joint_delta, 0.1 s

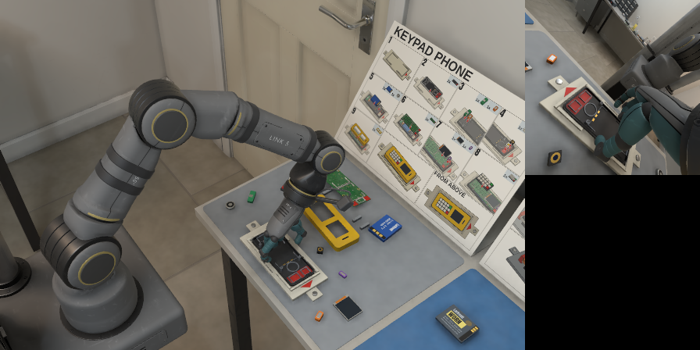R joints -5 37 -20 93 2 87 164, 394 -99 880, 2 -2 -100, -100 -1 -2, 39, tips 13 4 97, 12 75 97, 5 37 62. Torso joints 521. Base. Camera -45 -696 1843, 39 58 -71, 81 -58 -3

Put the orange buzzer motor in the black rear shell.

R491464499527432485421484t501511494i501488494m500500500 B500500500
